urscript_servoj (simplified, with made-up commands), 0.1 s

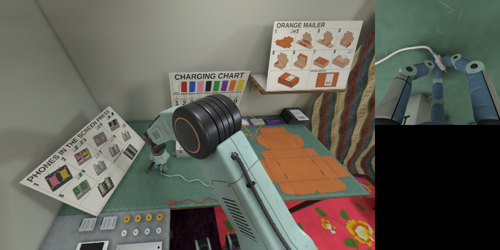R joints -33 39 94 -7 39 9, 423 296 17, -1 0 -100, 87 49 -1, 4, tips 0 -6 147, 15 8 146, -5 4 147. Torso joints 244. Base. Camera 55 201 695, 70 -8 -71, -12 -99 0
servoj([-0.5752, 0.6869, 1.6437, -0.1220, 0.6888, 0.1537])
rq_move(248)
set_thumb([0.000, -0.006, 0.147])
set_index([0.015, 0.008, 0.146])
set_middle([-0.005, 0.004, 0.147])
set_torso([0.244])
set_base([0.000, 0.000, 0.0000])

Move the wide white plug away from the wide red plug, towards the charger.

servoj([-0.5749, 0.6892, 1.6441, -0.1224, 0.6857, 0.1541])
rq_move(255)
set_thumb([0.000, 0.005, 0.140])
set_index([0.001, 0.001, 0.139])
set_middle([0.010, -0.006, 0.137])
